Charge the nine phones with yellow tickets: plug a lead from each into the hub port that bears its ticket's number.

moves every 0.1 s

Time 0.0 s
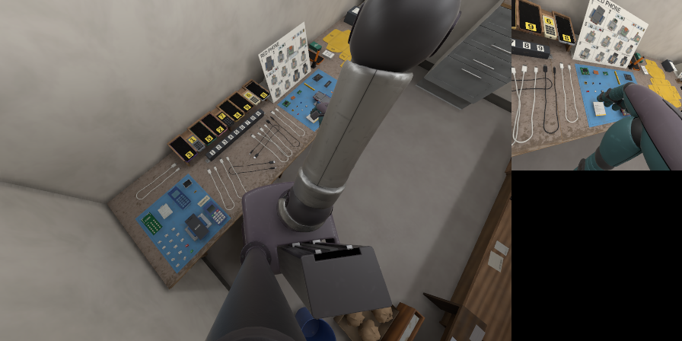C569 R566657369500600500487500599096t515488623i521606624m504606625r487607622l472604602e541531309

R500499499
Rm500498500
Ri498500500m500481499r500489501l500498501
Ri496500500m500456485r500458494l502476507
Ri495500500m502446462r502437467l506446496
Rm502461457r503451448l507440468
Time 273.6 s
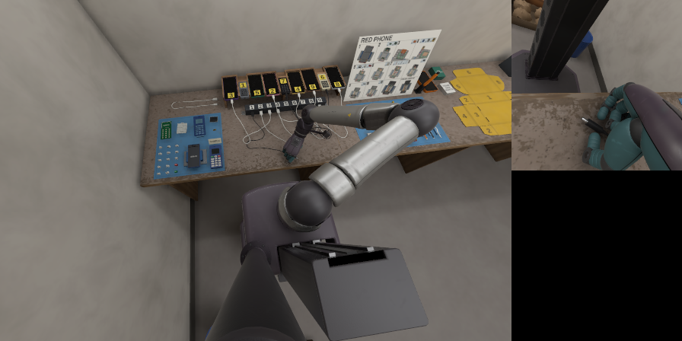C569 R545698347500600500448500415010t518529606i518565607m506543574r490540566l478539559e601591322

hold
Rt500503500i500496501
hold
Rt500502500
Rt500497501i500496501
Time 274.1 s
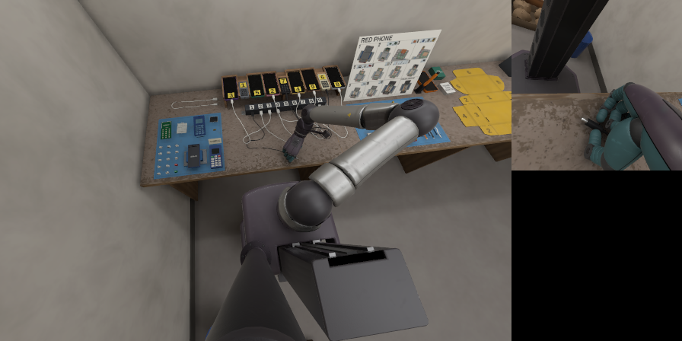C568 R545698346500600499448499415004t518534606i518561607m506543574r490540566l478539559e601591322

hold
hold
Ri500497501
Ri500497501
hold
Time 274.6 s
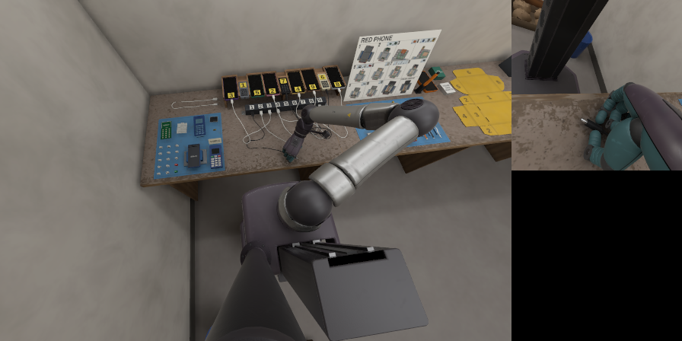C568 R545698346500600499448499415003t518532606i519557606m506543574r490540566l478539559e601591322

Ri500497502
Ri500497502
hold
Rt500503500i500499500r500500499
Rt501507498i501496498m500500497r500500497l501501498
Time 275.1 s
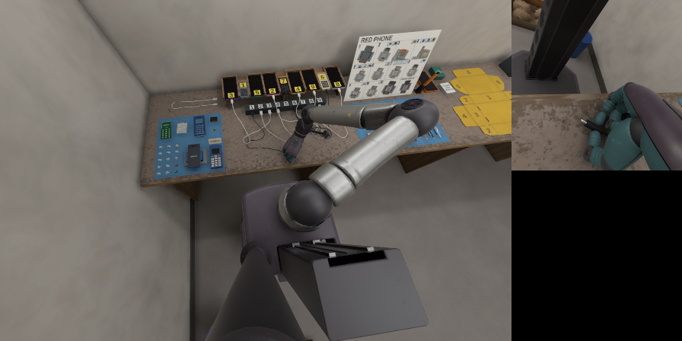C568 R545698346500600499448499415002t518532606i519555607m506543574r490540566l478539559e601591322

Rt501510496i502493496
Rt501507497i501493497m500500497r500500497l501500497
Rt500507498m500500497r500500497l500500498
Rm500500497r500500497l500500498
Rm500500497r500500497l500500498
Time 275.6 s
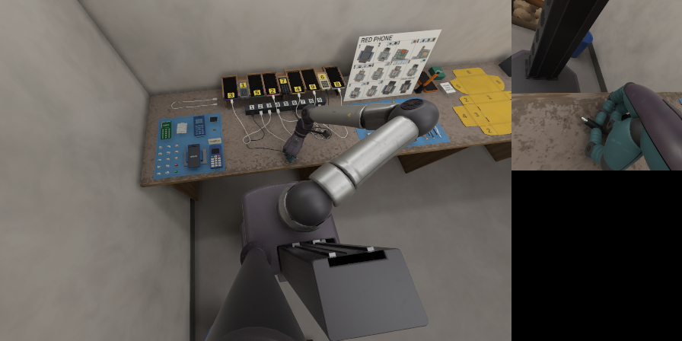C569 R545698347500600500448499415000t518535605i519555606m506544569r490540561l479540555e600591322

hold
Rm500500497r500501497l500501498
hold
R500500500m500500497r500501498l500501498
R500494500
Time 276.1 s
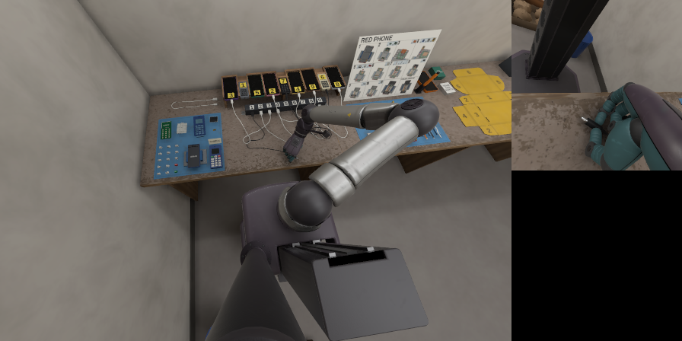C569 R545698347500600500448499415000t518535605i519555606m507544564r490541557l478541552e601591322

R501486502500496500500
R502478506500489500500t501508497i502491496m500501499r500501499l500501499
R504475511500479500500
R506476516501469500500
R506479519501463500500i500491494r499501499
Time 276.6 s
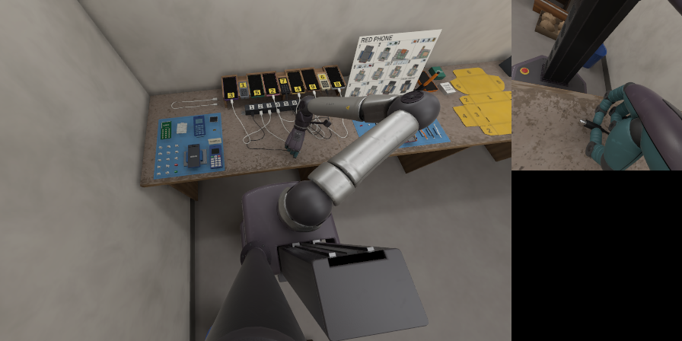C569 R547690350499600500470500405000t518536606i521554608m507545563r490542556l478542551e597586324

R506481521500459500500
R503482521500458499500
R499483521500458499500
R493485520500458499500e473494522
R489487519500458499500e474495520
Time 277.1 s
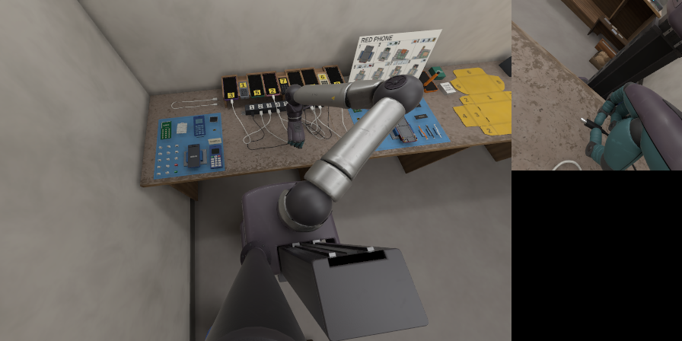C569 R547683359499600500528500404000t518536606i519554607m507545563r490543556l478542551e588582333

R487487519500458500500
R485487519500458500500
R485487519500458500500
R484488519500458499500
R482488520501458499500
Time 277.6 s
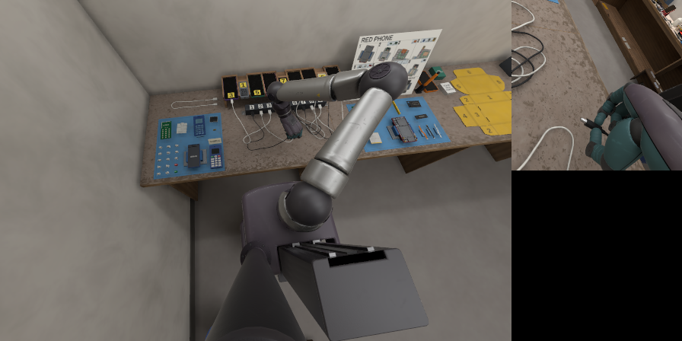C569 R541678367500600500577500436000t518536606i519554607m507545563r490543556l478542551e577579339

R477489521501458500500
R468489523500458500500e474494512
R458490524500458500500e470497514
R449490526500458500500e466499516
R443491527501458500500e463499516
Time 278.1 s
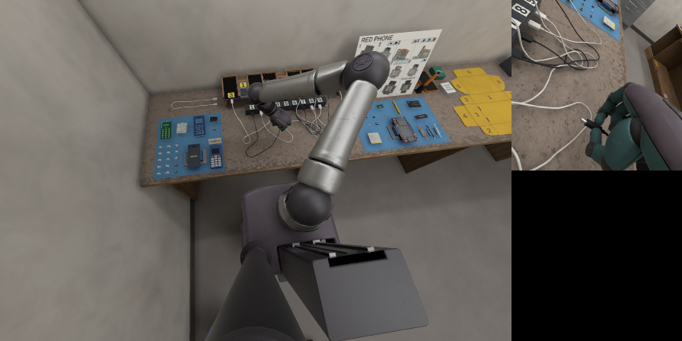C569 R526674377500600499600500490000t518536606i519554607m507545563r490543556l478542551e566576344

R440492530501463500500e460502516
R438494533501471500500e457508518
R437498537501482500500
R438500540501492500500
R442503543501500500500
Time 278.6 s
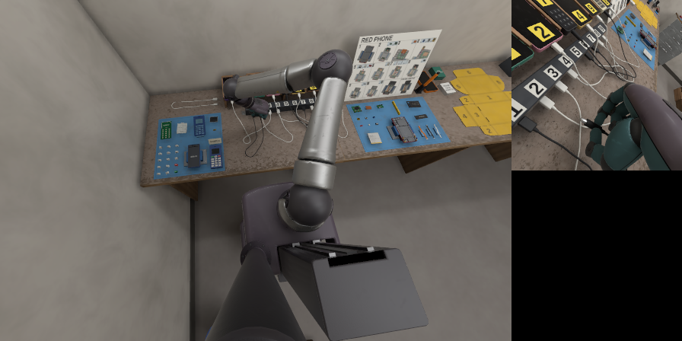C569 R501673392500600500598500522000t518536606i519554607m507545563r490543556l478542551e549580351

R446506545500505500500
R455509545501507501500
R468511543501507501500
R481511537502505501500
R491509529504503501500
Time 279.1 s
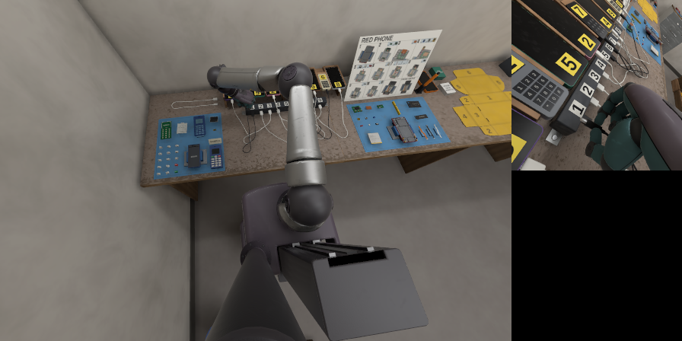C569 R486677409500600500599500514000t518536606i519554607m507545563r490543556l478542551e528592356

R497506519
R499502510
hold
R500500501501500500500
hold
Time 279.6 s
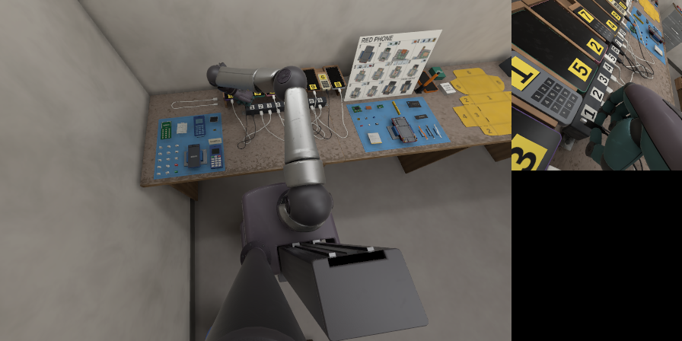C569 R485679414500600503599500513000t518536606i519554607m507545563r490543556l478542551e525595356

hold
hold
hold
Rt501507497i502490494
R502499499
R503499501501502500500
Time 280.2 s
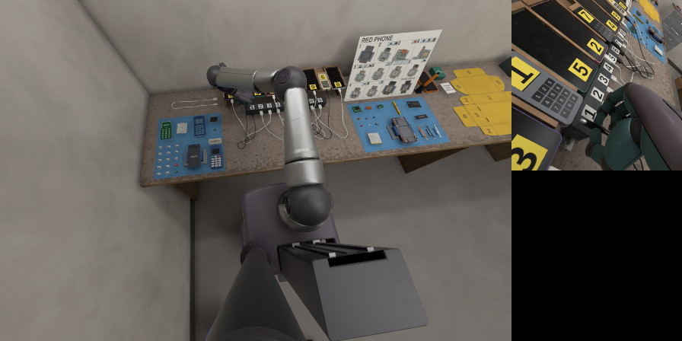C569 R485679414500600503599500513000t518535606i520554608m507545563r490543556l478542551e524595356

R504499503502504501500
R503499504
R502499504
R501499503
R500499502500500500500
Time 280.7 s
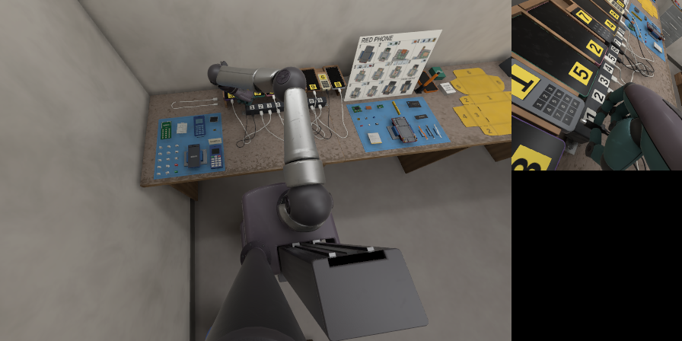C569 R486679415499600505600501510000t518535606i520554608m507545563r490543556l478542551e524595356

R501499502
R501499502
R501499503
hold
R501499502
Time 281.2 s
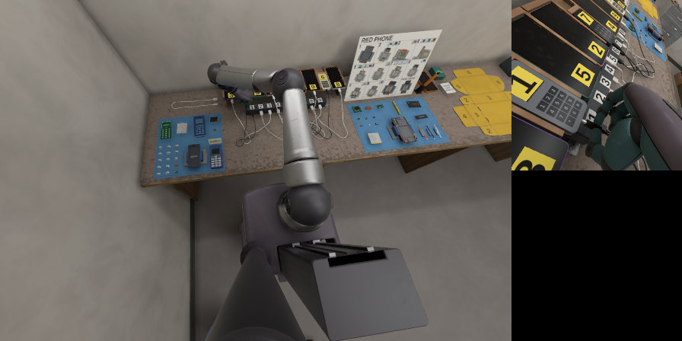C569 R486679416499600505600500510000t518535606i520554608m507545563r490543556l478542551e523596356

hold
hold
hold
R500499502t502509497i502489492
R500499504t502512495i502487490
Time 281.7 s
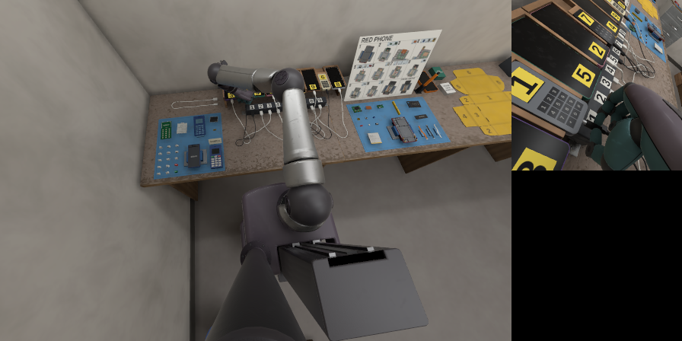C569 R486679417499600505600500510000t517535606i519554608m507545563r490543556l478542551e523596356

R500499506i503486490
R500499506
R500499506
R500499505
R500499504
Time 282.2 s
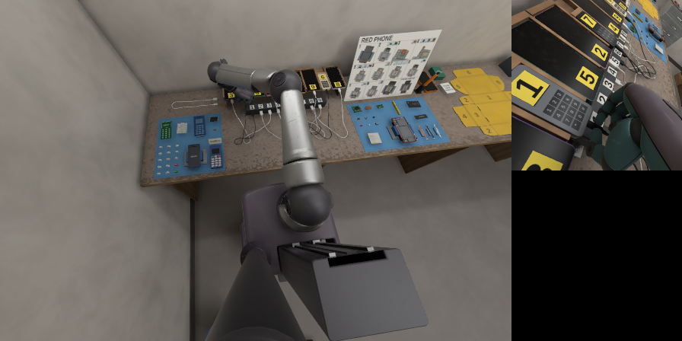C569 R486679419499600505600500510000t517536606i519554608m507545563r490543556l478542551e522597357

hold
hold
hold
R501499500t502506497i502492495
Rt500499500i500499500
R501499499t500498500i499502500
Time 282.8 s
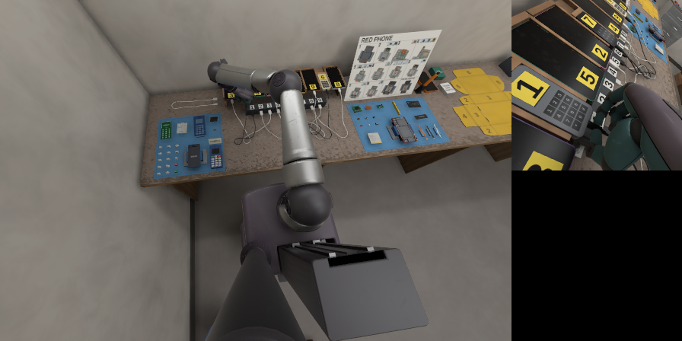C569 R486679419499600505600500510000t517534606i519555608m507545563r490543556l478542551e521597357

R500499499t500496500i499504500
Rt500496501i499504500
R500499497t500497500i500503500
R501499492499499500500t500501500i499504500m500499504r500498503l500500502
R503499486498499500500t501502500m500498507r500498506l501498505
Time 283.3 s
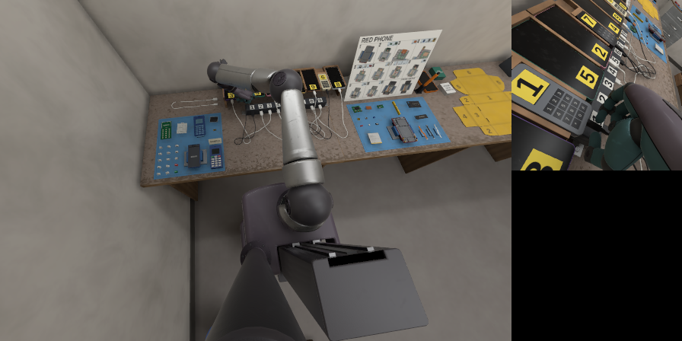C569 R485679418499600504599500510006t517531606i518561608m507544566r490541557l478542552e522597356

R504499482496498499500t501501500m500499507r500499504l501497505
R504499481496498499500m500500506r500501505l501498504
R503499486m500501504r500500505l500500503
Rm500500502l500500502
Rm500500502l500500502
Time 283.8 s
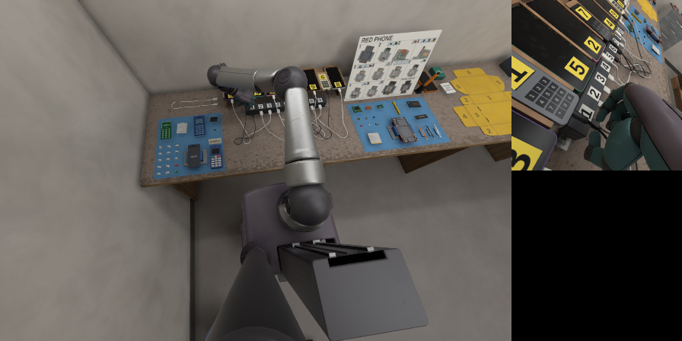C569 R486679412500600501599500512006t517532606i518562608m507543573r490541565l478539558e525595356

R501499498t500505500i501495500
Rr500500501
Ri501494500l501500501
Ri500494500
Rt500501500i500495500
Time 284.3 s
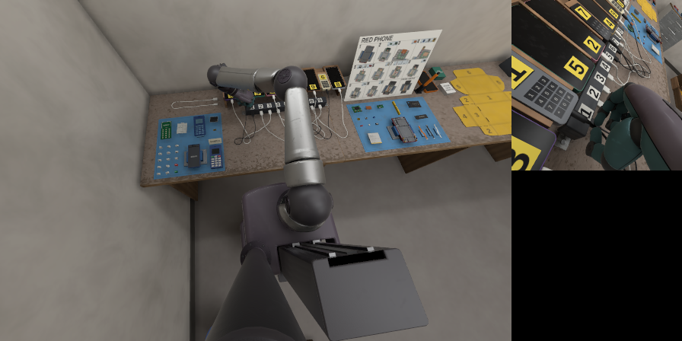C569 R486679412500600500599500512000t517537606i519554609m507543574r490541566l479539560e525595356

Rt500501500i501496499
Rt500502500i501495498
R500499502t500504500i501495498
R500499505t500504500
R500499508t500505499i500499499
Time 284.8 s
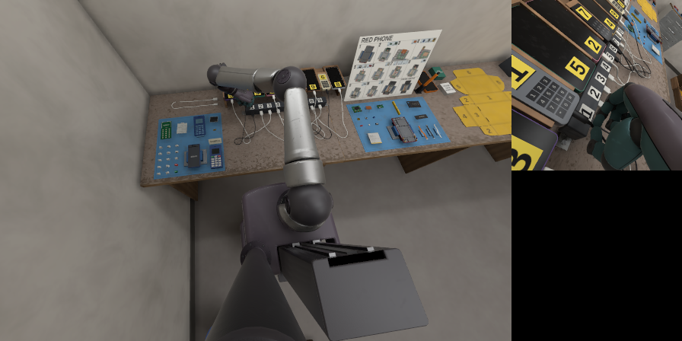C569 R486679413500600500599500512000t517538608i519552609m507543574r490541566l479539560e524595356

R500499510t501505497i501495497m500500499r500500499l500500499
R500498510t502510493i502490493m500500497r500500497l500500497
R500498509t503513491i503486490
Rm500500497r500500497l501500497
Ri503487491m500500497r500500497
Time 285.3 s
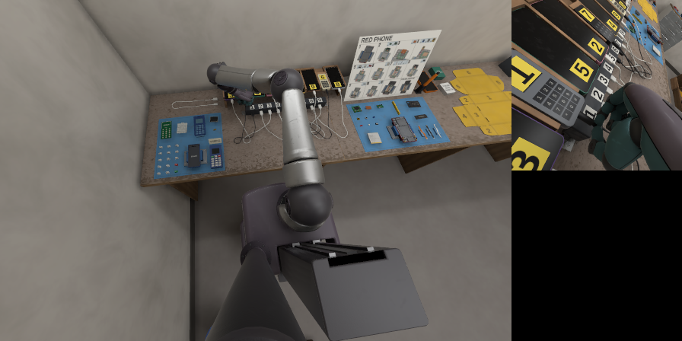C568 R485679415500600500599500512000t516539607i519552608m507543571r490540563l479539556e522597357

Rm500500497l501501498
Rm500500497r500500497l500500498
Rm500500497l500500498
Rm500500497r500501497l500500498
Rm500500497r500501497l500501498
R502497504t503512492i503488491r500500498l500500499
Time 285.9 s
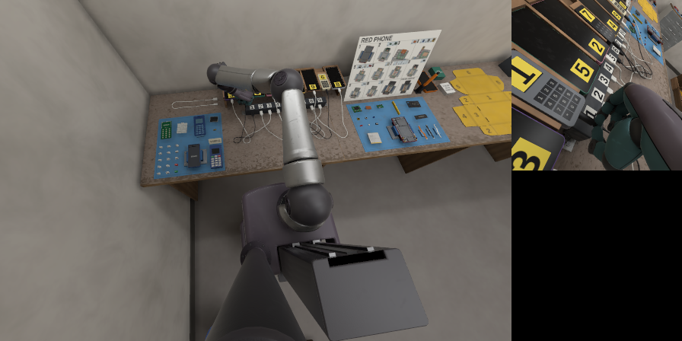C568 R485679415500600500599500512000t516539607i519551608m507543565r490541558l479540553e522597357

R502498500t502505495i501496495m500500502r500500502l501500502
R501499497t502495498i500507498m499500504r500499504l500499504
Rt502490501i499513500m499500509r500499507
Rt502489503i499513501l501498503
Rt500494501i499507501r500501503l501499503
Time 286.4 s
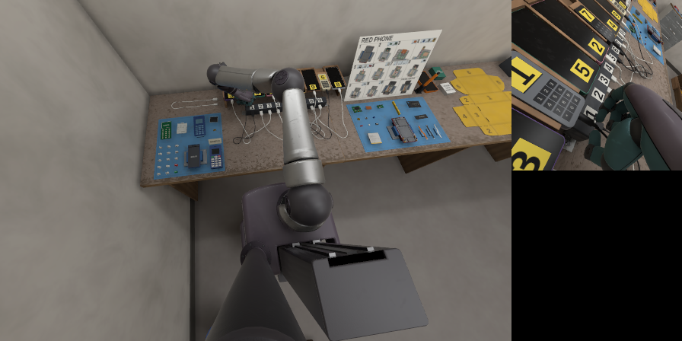C569 R485679414500600500599500512007t518531607i518563608m506543573r490540564l479539557e523596356

R501496497i499501500r500500502
R501491496r500500501
R500484496500498500500l500501501
R497477496500492500500
R493474496500483500500
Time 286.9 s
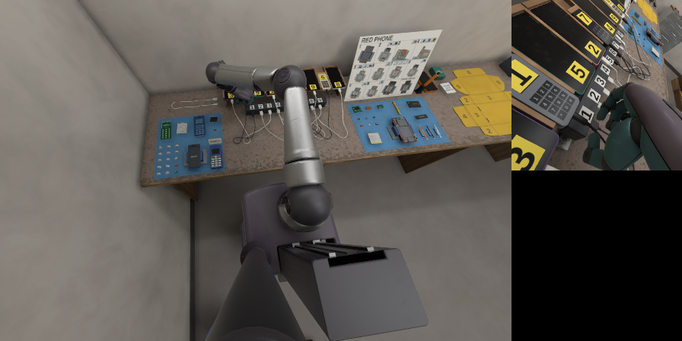C569 R485675413500600500599500515010t518529607i517565608m506543574r490540566l479539559e524593356

R487476498500472500500e512479496
R483480499500464500500
R480484501500460500500
R479486501500458500500
R479487501500458500500
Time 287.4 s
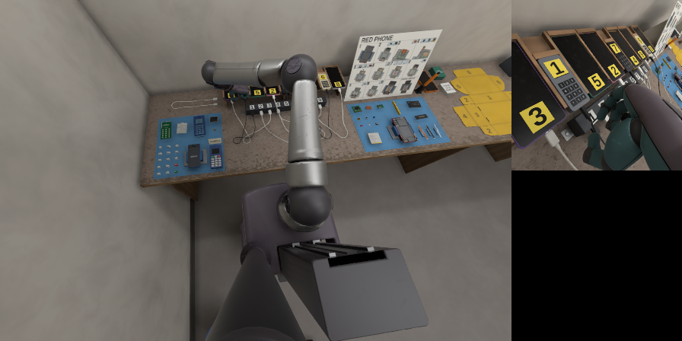C569 R478667413500600500582500558010t518529607i517565608m506543574r490540566l479539559e529584354

R480487502500458500500
R479487502500458500500
R479487502500458501500
R479487501500457501500
R481487501500459501500e524496497
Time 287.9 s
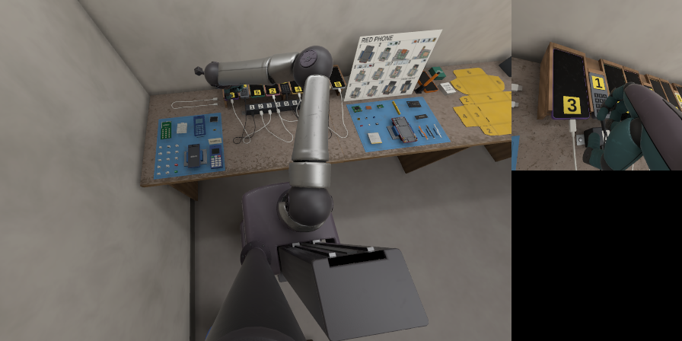C569 R470663414500600500541500591010t518529607i517565608m506543574r490540566l479539559e537578352

R483488501501464500500e521500498
R485490501501470500500
R489493501501477500500
R493495500500484501500
R497496500500491501500
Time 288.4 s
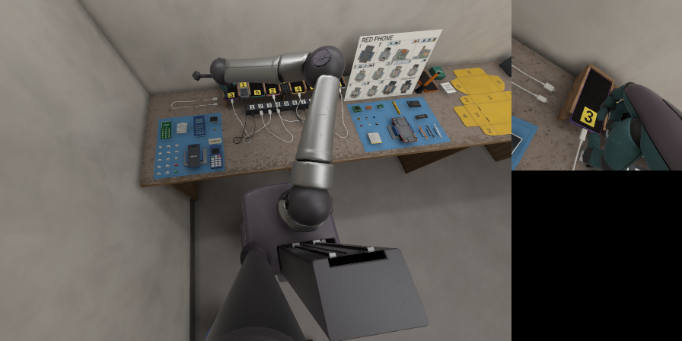C569 R463659415501600500495500600010t518529607i517565608m506543574r490540566l479539559e543578351

R499498499
hold
hold
R501499499
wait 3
R502498499
hold
hold
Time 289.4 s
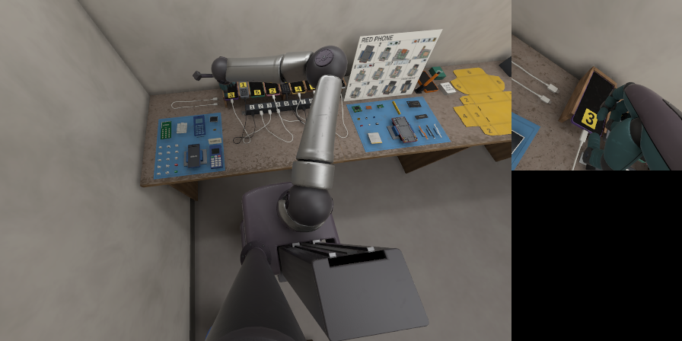C569 R463658415500600500491500600010t518529607i517565608m506543574r490540566l479539559e544578351

hold
hold
B500505500
B500517500
B500531500
B500544501
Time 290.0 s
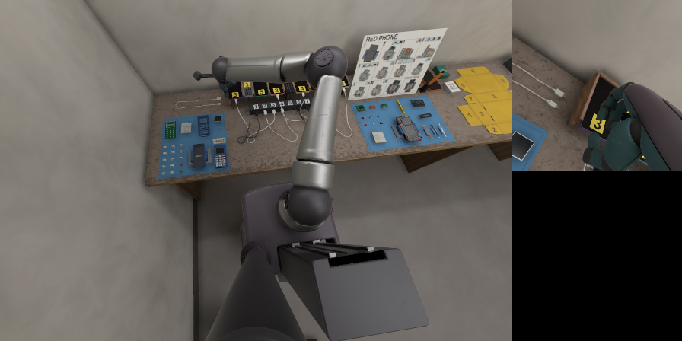C569 R462658415499600500491500600010t518529607i517565608m506543574r490540566l479539559e546578351

B500553501
R499500499 B500560501
B500562501
B500562501
B500558501
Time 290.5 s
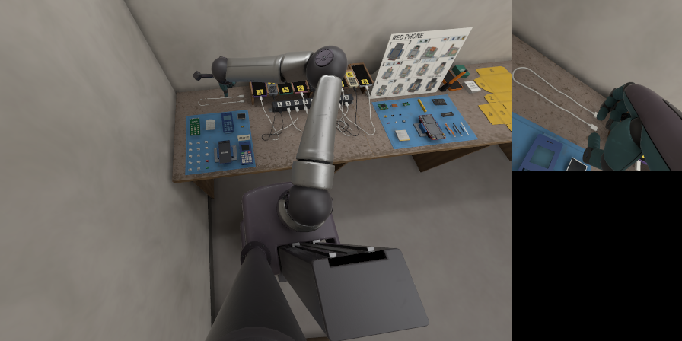C569 R463658415500600500491500600010t518529607i517565608m506543574r490540566l479539559e548578352

B499552500
B499542500
B500531500
B500517501
hold
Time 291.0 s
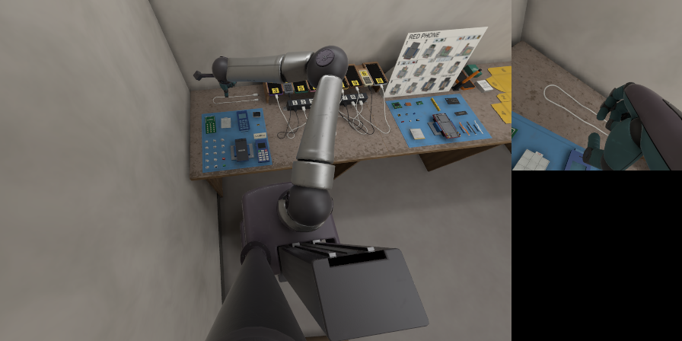C569 R464658415500600500491500600010t518529607i517565608m506543574r490540566l479539559e546577351

hold
hold
hold
hold
hold
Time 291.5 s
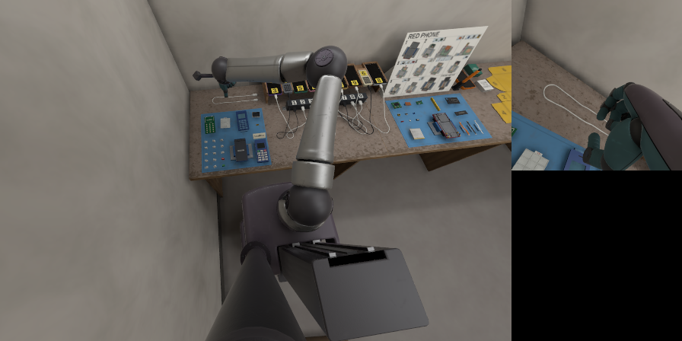C569 R463658415500600500491500600010t518529607i517565608m506543574r490540566l479539559e544578351

hold
hold
R495507505
R487516512500501500500
R477528521
R470537527500502500500
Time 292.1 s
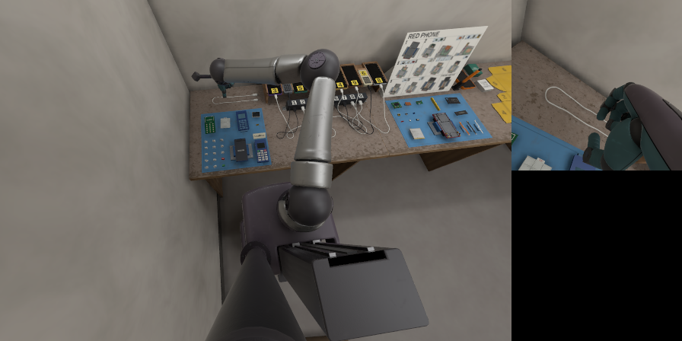C569 R459662419500600500492500600010t518529607i517565608m506543574r490540566l479539559e540582353

R467545531500502500500
R467550531501502500500
R473551526501502500500
R480547518
R489539511
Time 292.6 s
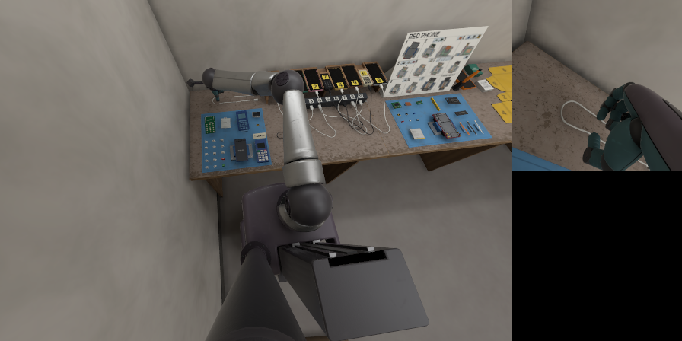C569 R447682430500600499494501600010t518529607i517565608m506543574r490540566l479539559e522600357

R494529507
R498517503
R499508501
hold
hold
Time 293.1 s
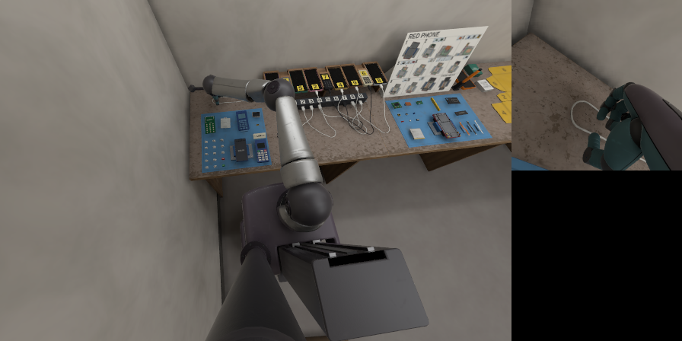C569 R445690432500600500494500600010t518529607i517565608m506543574r490540566l479539559e518606356

hold
R496507500
R492514500
R491518500
R494516499
